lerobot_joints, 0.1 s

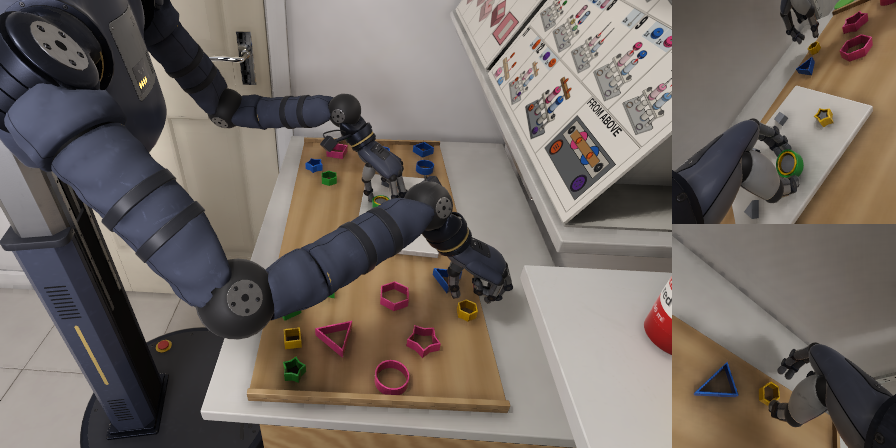R joints 38 28 -43 79 18 -67 46, 647 -227 64, 0 0 -100, 98 -19 0, 39, tips 15 19 125, 24 74 125, 7 74 125, -10 40 66, -22 40 59. L joints 22 19 -31 92 31 -64 -8, 553 99 44, 3 1 -100, -79 61 -2, 35, tips 15 -20 124, 24 -70 125, 6 -70 125, -10 -43 56, -22 -42 51. Torso joints 757. Base. Camera 336 -756 660, 10 78 -62, 99 -13 0
{"right_j1.pos": 38.2, "right_j2.pos": 27.6, "right_j3.pos": -42.6, "right_j4.pos": 79.0, "right_j5.pos": 18.1, "right_j6.pos": -66.7, "right_j7.pos": 45.5, "right_grip.pos": 41, "right_thumb_x.pos": 14.8, "right_thumb_y.pos": 19.3, "right_thumb_z.pos": 124.5, "right_index_x.pos": 23.7, "right_index_y.pos": 74.0, "right_index_z.pos": 125.1, "right_middle_x.pos": 6.6, "right_middle_y.pos": 73.7, "right_middle_z.pos": 124.8, "right_ring_x.pos": -9.7, "right_ring_y.pos": 40.1, "right_ring_z.pos": 66.0, "right_little_x.pos": -21.7, "right_little_y.pos": 39.6, "right_little_z.pos": 59.0, "left_j1.pos": 22.3, "left_j2.pos": 19.1, "left_j3.pos": -31.4, "left_j4.pos": 92.4, "left_j5.pos": 31.0, "left_j6.pos": -63.7, "left_j7.pos": -7.5, "left_grip.pos": 36, "left_thumb_x.pos": 15.3, "left_thumb_y.pos": -20.2, "left_thumb_z.pos": 124.3, "left_index_x.pos": 24.1, "left_index_y.pos": -70.1, "left_index_z.pos": 124.9, "left_middle_x.pos": 6.0, "left_middle_y.pos": -69.6, "left_middle_z.pos": 125.0, "left_ring_x.pos": -10.1, "left_ring_y.pos": -43.1, "left_ring_z.pos": 55.9, "left_little_x.pos": -22.0, "left_little_y.pos": -41.8, "left_little_z.pos": 50.9, "t1.pos": 756.8, "forward.pos": 0.0, "left.pos": 0.0, "turn_left.pos": 0.0}

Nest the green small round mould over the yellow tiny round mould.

{"right_j1.pos": 37.5, "right_j2.pos": 26.9, "right_j3.pos": -42.8, "right_j4.pos": 77.2, "right_j5.pos": 17.3, "right_j6.pos": -64.8, "right_j7.pos": 45.6, "right_grip.pos": 45, "right_thumb_x.pos": 14.8, "right_thumb_y.pos": 17.3, "right_thumb_z.pos": 124.5, "right_index_x.pos": 23.7, "right_index_y.pos": 76.0, "right_index_z.pos": 125.1, "right_middle_x.pos": 6.6, "right_middle_y.pos": 75.7, "right_middle_z.pos": 124.8, "right_ring_x.pos": -9.7, "right_ring_y.pos": 40.0, "right_ring_z.pos": 66.0, "right_little_x.pos": -21.6, "right_little_y.pos": 39.6, "right_little_z.pos": 59.1, "left_j1.pos": 22.3, "left_j2.pos": 19.1, "left_j3.pos": -31.4, "left_j4.pos": 92.4, "left_j5.pos": 31.0, "left_j6.pos": -63.7, "left_j7.pos": -7.5, "left_grip.pos": 20, "left_thumb_x.pos": 16.9, "left_thumb_y.pos": -31.2, "left_thumb_z.pos": 122.3, "left_index_x.pos": 23.1, "left_index_y.pos": -63.2, "left_index_z.pos": 123.3, "left_middle_x.pos": 6.0, "left_middle_y.pos": -64.8, "left_middle_z.pos": 123.2, "left_ring_x.pos": -10.2, "left_ring_y.pos": -43.4, "left_ring_z.pos": 55.7, "left_little_x.pos": -21.5, "left_little_y.pos": -41.6, "left_little_z.pos": 51.4, "t1.pos": 756.7, "forward.pos": 0.0, "left.pos": 0.0, "turn_left.pos": 0.0}
